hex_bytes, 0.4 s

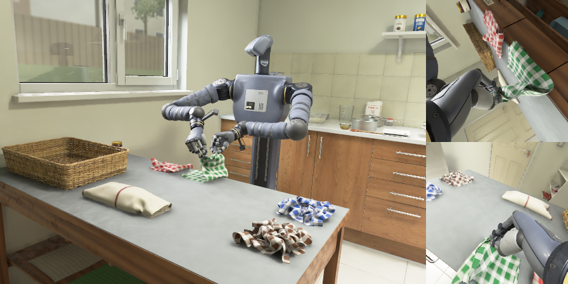R -26 351 1366, 37 90 -21, -42 -3 -91, 0, tips 16 34 123, 23 45 124, 6 44 124, -10 43 56, -22 42 51. L 35 355 1456, -18 35 -92, 96 -13 -24, 0, tips 11 -40 124, 24 -48 125, 7 -52 127, -10 -43 56, -22 -41 51. Base. Camera 463, 1 21 98, 100 -4 0

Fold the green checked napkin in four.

5F47B888B7F7959806FFF80080080080080080080080080080080080080080080094564F7E070F72DA1DFFF800800800800800800800800800800800800800800800800800800
